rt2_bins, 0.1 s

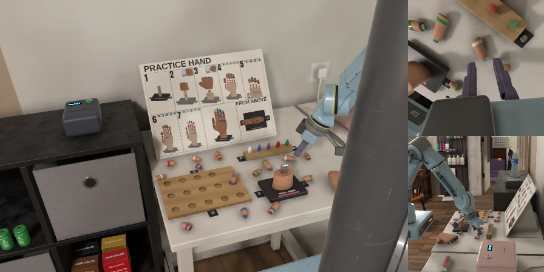R 514 -132 43, 21 35 -91, 71 -70 -10, 26. Base. Camera -216 359 608, 83 -23 -51, -28 -96 -3

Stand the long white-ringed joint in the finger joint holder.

0 127 126 129 128 120 142 162 128 128 128
